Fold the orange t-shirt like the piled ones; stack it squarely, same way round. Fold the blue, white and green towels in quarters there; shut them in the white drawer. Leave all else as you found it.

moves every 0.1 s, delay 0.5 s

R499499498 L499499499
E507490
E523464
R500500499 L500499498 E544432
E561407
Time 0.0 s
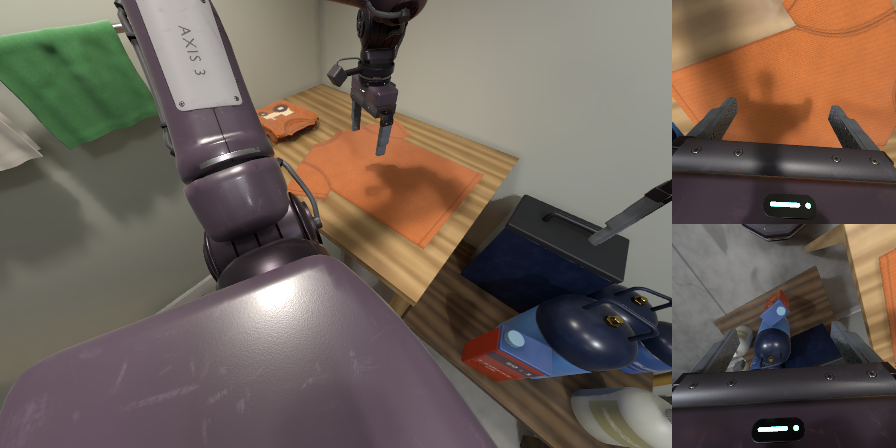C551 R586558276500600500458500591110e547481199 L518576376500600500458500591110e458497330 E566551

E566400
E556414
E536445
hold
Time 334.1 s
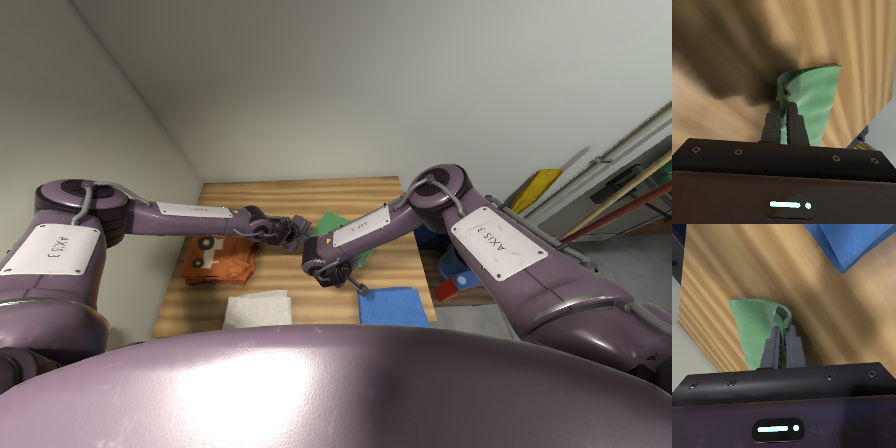C558 R514684321532585542449553432005e543574306 L474684351532585542551447568006e404572296 E500558

R494511489502500499500e495518486 L493510489502500499500
R497506494e497511492 L496506493
hold
hold
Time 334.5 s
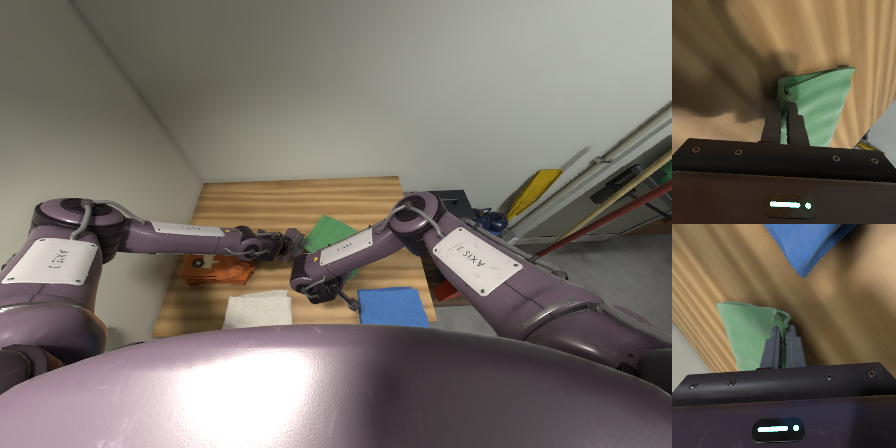C558 R509691315534583545450556434005e538585300 L469691345534582545550443566006e400577291 E500558

hold
hold
R501499498501500499500
R501499498500500499511 L500499499500500500510
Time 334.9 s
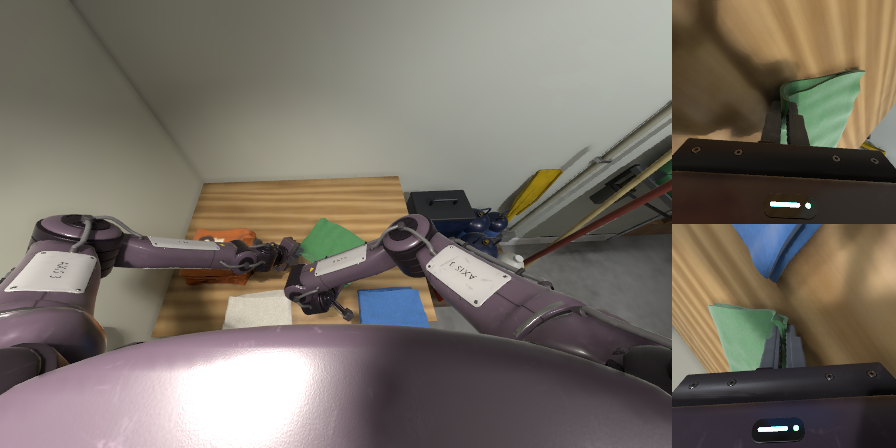C558 R506696311535581547451559435005e536592295 L466696341535581547549441565006e398580288 E500558

R501498499500500500500 L501497499
R501496500501500500515e505502500 L501496500500500500514
L501496500
R500495497499500501515 L500495497500500500516
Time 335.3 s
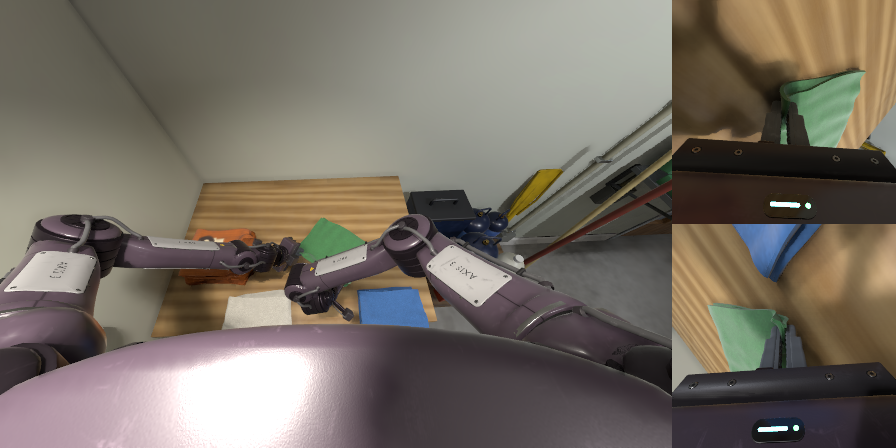C558 R506696311535581547451558435005e536592295 L466696341535581547549441565006e398580287 E500558

R497491494498500502500 L497492493499500501500
R496487491496500503506 L494487491496500504506
R496482488493500505500 L492481491492500506500
R499482492493499506500 L494481493492498505500
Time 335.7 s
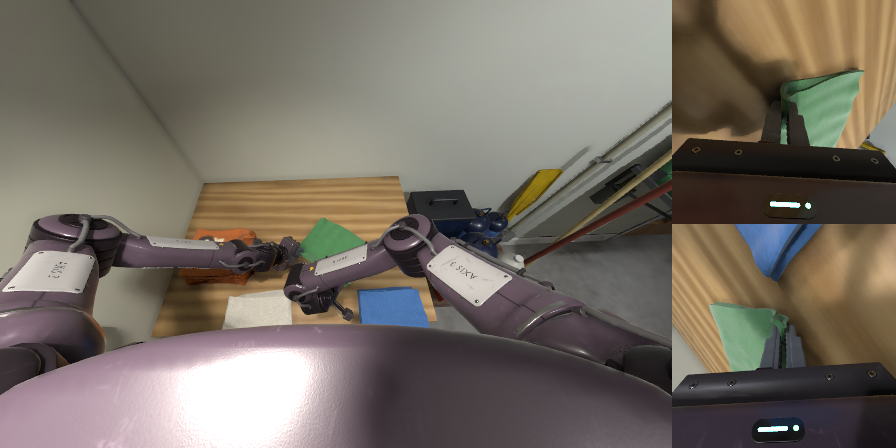C558 R506695311535581547451559435007e537592295 L466695341535581547549442565006e398580287 E500558

R503487501495496504500 L497486495495496504500
R505491507497493503504 L500491495496494503504
R505491509497491503500 L501491496496492502500
R506490510496490503500 L500490495496491502503
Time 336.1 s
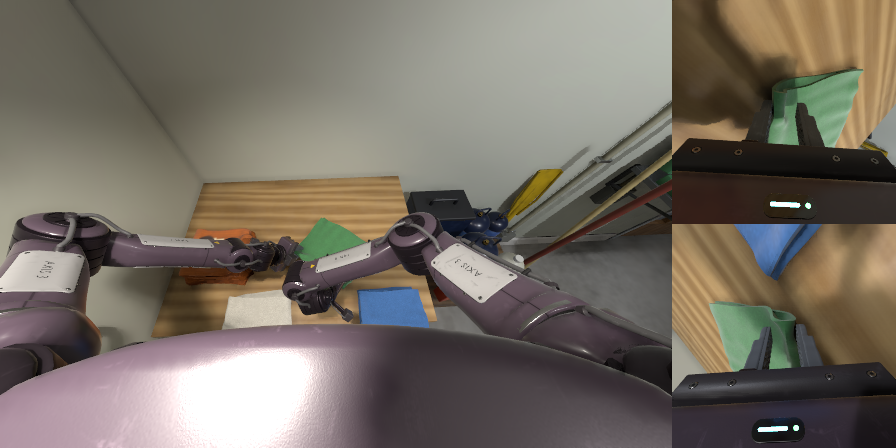C558 R504690308532585543449553432028e541590298 L464691338532584543551446567028e394574287 E500558

R507489511496490503500 L501489494495490502500
R507489512496489503505 L501489494495489502500
R507489513496488503500e523476509 L502489494495489501500
R507489514496488503503e523476507 L502490494495488501505
